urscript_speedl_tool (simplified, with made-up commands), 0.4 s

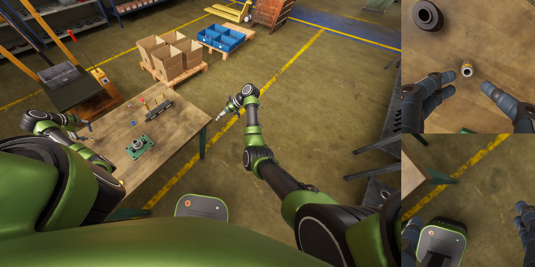R 181 708 542, -3 99 13, 97 0 25, 126, tips 0 -75 146, 12 74 147, -12 74 147. L -670 682 398, 1 100 0, 30 0 95, 34, tips 0 27 145, 12 -25 147, -12 -25 147. Camera 779, 0 86 51, 100 0 0

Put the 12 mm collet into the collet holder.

right: speedl(in_tool([0.000, 0.000, 0.000, 0.00, 0.00, 0.00]), a=5)
right: rq_move(0)
right: set_thumb([0.000, 0.000, 0.000])
right: set_index([0.000, 0.000, 0.000])
right: set_middle([0.000, 0.000, 0.000])
left: speedl(in_tool([0.003, 0.002, 0.042, 0.00, 0.00, 0.00]), a=5)
left: rq_move(185)
left: set_thumb([0.000, 0.000, 0.000])
left: set_index([0.000, 0.000, 0.000])
left: set_middle([0.000, 0.000, 0.000])
